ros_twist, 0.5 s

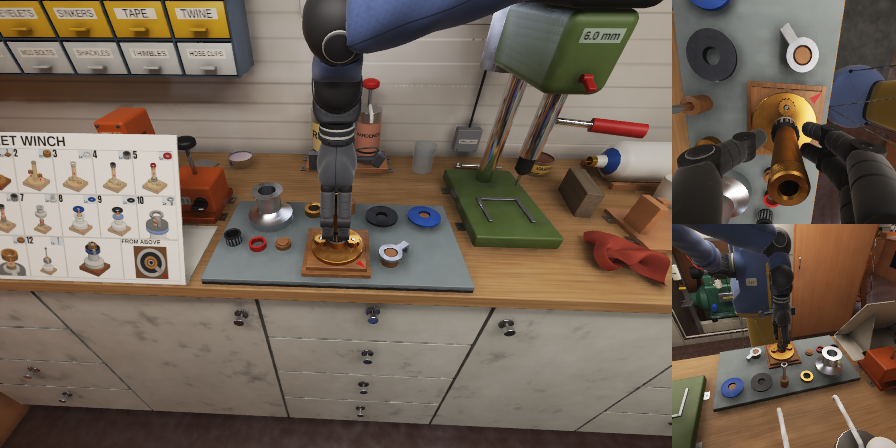R 620 79 107, -2 0 -100, -99 -10 2, 44, tips 0 -34 177, 15 32 178, -15 33 178. Camera 140 11 498, 77 11 -63, 14 -99 0

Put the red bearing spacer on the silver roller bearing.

twist: {linear: {x: -0.002, y: 0.023, z: 0.171}, angular: {x: 0.00, y: 0.00, z: 0.26}}
gripper: {position: 0.044}
thumb: {thumb_x: 0.000, thumb_y: 0.000, thumb_z: 0.000}
index: {index_x: 0.000, index_y: 0.000, index_z: 0.000}
middle: {middle_x: 0.000, middle_y: 0.000, middle_z: 0.000}
